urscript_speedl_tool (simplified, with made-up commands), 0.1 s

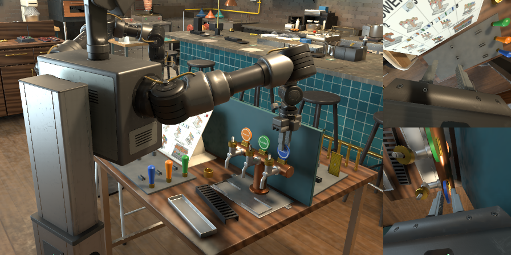R 362 575 1310, 0 100 0, 81 0 59, 20. L -151 506 1728, 0 100 0, -10 0 -99, 44. Base. Camera 817, 1 36 93, 100 -2 0

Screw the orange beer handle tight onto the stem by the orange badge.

right: speedl(in_tool([0.037, -0.029, -0.095, 0.00, 0.00, -0.18]), a=5)
right: rq_move(209)
left: speedl(in_tool([0.000, 0.000, 0.000, 0.00, 0.00, 0.00]), a=5)
left: rq_move(153)
set_base([0.000, 0.000, 0.00])
